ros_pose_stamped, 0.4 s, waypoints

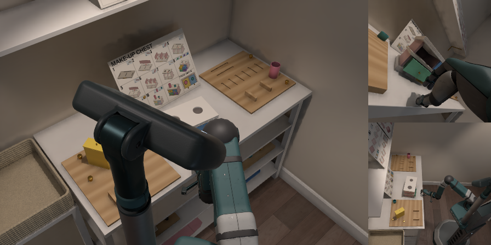R 530 346 824, 52 36 -78, 64 44 63, 26, tips 15 7 125, 21 48 124, 4 50 125. Base. Camera -277 -28 1980, 61 32 -73, 47 -88 0
pose: {position: {x: 0.5303, y: 0.3460, z: 0.8243}, orientation: {x: 0.436, y: 0.835, z: 0.297, w: 0.156}}
gripper: {position: 0.0265}
thumb: {thumb_x: 0.0153, thumb_y: 0.0074, thumb_z: 0.1248}
index: {index_x: 0.0207, index_y: 0.0478, index_z: 0.1244}
middle: {middle_x: 0.0041, middle_y: 0.0499, middle_z: 0.1247}
base: {forward: 0.0000, left: 0.0000, turn_left: 0.000}

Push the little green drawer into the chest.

pose: {position: {x: 0.5300, y: 0.3465, z: 0.8245}, orientation: {x: 0.436, y: 0.835, z: 0.297, w: 0.156}}
gripper: {position: 0.0112}
thumb: {thumb_x: 0.0154, thumb_y: 0.0257, thumb_z: 0.1248}
index: {index_x: 0.0211, index_y: 0.0502, index_z: 0.1252}
middle: {middle_x: 0.0041, middle_y: 0.0500, middle_z: 0.1252}
base: {forward: 0.0000, left: 0.0000, turn_left: 0.001}
